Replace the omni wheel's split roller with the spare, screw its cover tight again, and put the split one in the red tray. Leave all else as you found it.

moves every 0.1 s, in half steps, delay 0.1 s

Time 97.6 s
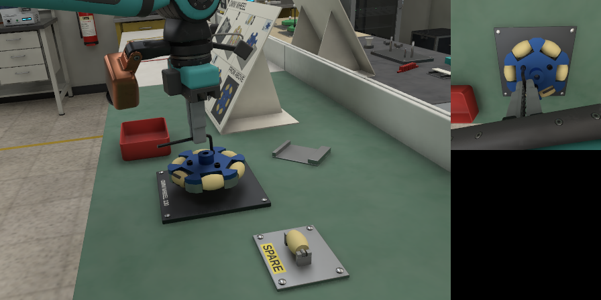C523 R488565408500600501543501410004

hold
hold
hold
R497490501500516500500
R496484505500536500500
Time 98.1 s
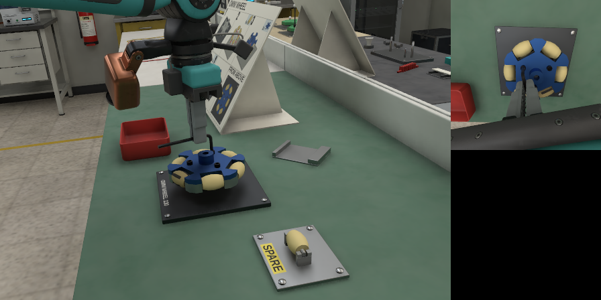C523 R488565408499600500544500410004

R495484511500570500500
R495490518501598498500
R498496522501618498500
R504498522500628500500
R508496521502632500500
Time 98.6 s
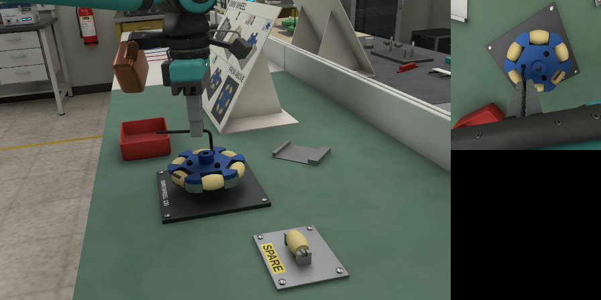C523 R488563412500600500482500402004

R511498518502632499500
R515496515502632499500
R519498513500634500500
R521498509500634500500
R523498503500636500500
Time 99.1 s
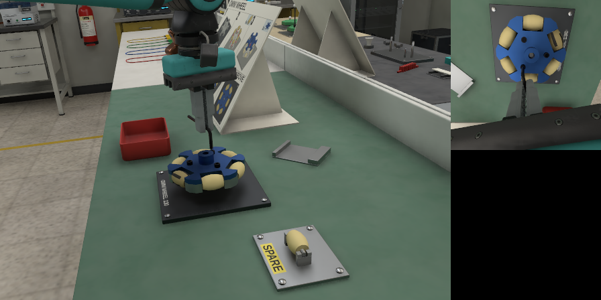C523 R491563416499600500407499463004

R523496498501638498500
R525496492500640498500
R522498487500640500500
R521498481500640500500
R515498479500640500500
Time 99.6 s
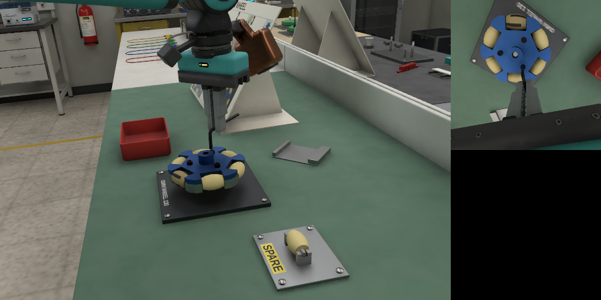C523 R496563415499600501422499563004

R511498477497640500500
R505496474497638501500
R500496472498638499500
R494496473500636500500
R490498475500634500500
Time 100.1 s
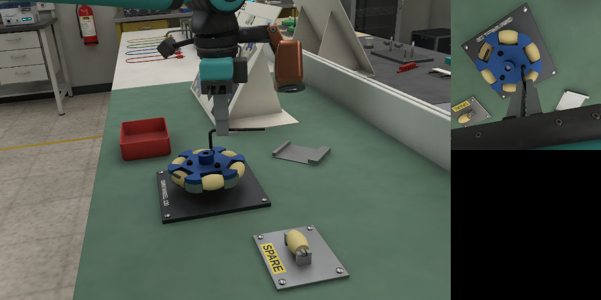C523 R498563410500600500517500599004

R486498479498634501500
R482498482498634501500
R478496485498634501500
R476498488500628500500
R479498493499610502500
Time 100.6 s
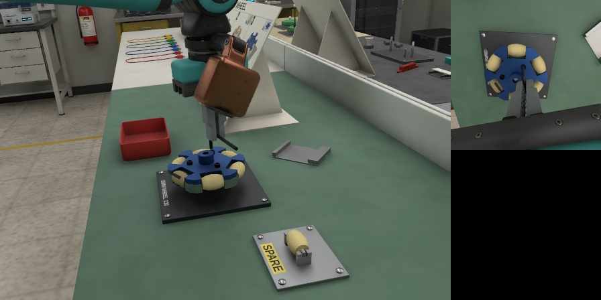C523 R495563406500600500593500537004

R482500497499588502500
R488500501500560502500
R492502500500534500500
R496506498500510500500
R500508498500496500500
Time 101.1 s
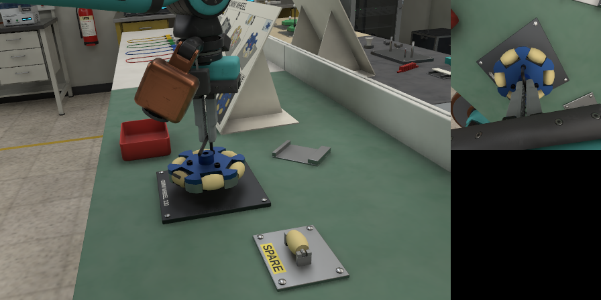C523 R492563405500600500599500485004

R500506498502492500500
R500504498
hold
hold
R508498499498456500500
